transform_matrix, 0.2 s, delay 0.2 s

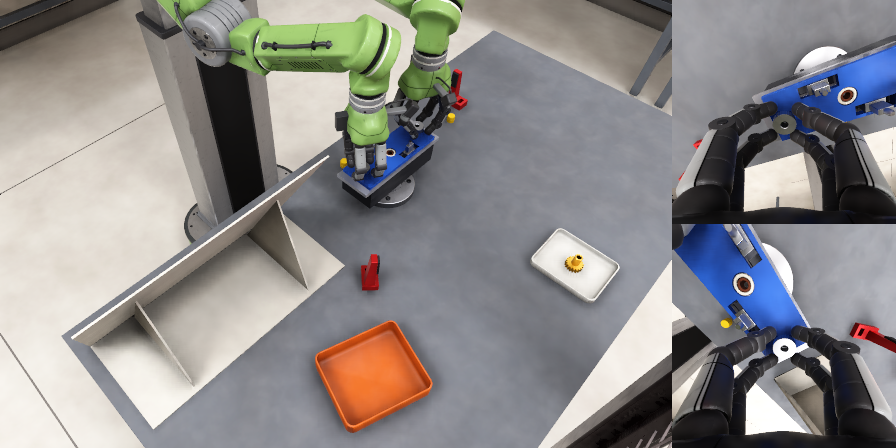R 513 -91 121, 0 0 -100, 86 -52 0, 15, tips 18 -16 147, 18 16 146, -18 16 147, -18 -15 146. L 513 69 120, 0 0 -100, -38 -93 0, 15, tips 18 16 147, 18 -15 146, -18 -15 146, -18 15 147. Base. Camera 948 -607 828, -42 43 -80, 71 70 1
right matrix: 0.517 0.856 0.003 0.513 0.856 -0.517 0.002 -0.091 0.004 0.001 -1.000 0.121; gripper: 0.015; thumb: 0.018 -0.016 0.147; index: 0.018 0.016 0.146; middle: -0.018 0.016 0.147; ring: -0.018 -0.015 0.146
left matrix: 0.926 -0.378 -0.001 0.513 -0.378 -0.926 0.004 0.069 -0.003 -0.003 -1.000 0.120; gripper: 0.015; thumb: 0.018 0.016 0.147; index: 0.018 -0.015 0.146; middle: -0.018 -0.015 0.146; ring: -0.018 0.015 0.147
base: 0.000 0.000 0.000

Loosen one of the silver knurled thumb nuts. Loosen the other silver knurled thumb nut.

right matrix: 0.490 0.872 -0.004 0.512 0.872 -0.490 -0.003 -0.091 -0.005 -0.002 -1.000 0.121; gripper: 0.005; thumb: 0.018 -0.010 0.147; index: 0.018 0.011 0.146; middle: -0.018 0.010 0.147; ring: -0.018 -0.011 0.146
left matrix: 0.938 -0.348 0.003 0.513 -0.348 -0.938 -0.001 0.069 0.003 0.000 -1.000 0.120; gripper: 0.005; thumb: 0.018 0.010 0.147; index: 0.018 -0.010 0.147; middle: -0.018 -0.010 0.146; ring: -0.018 0.010 0.147
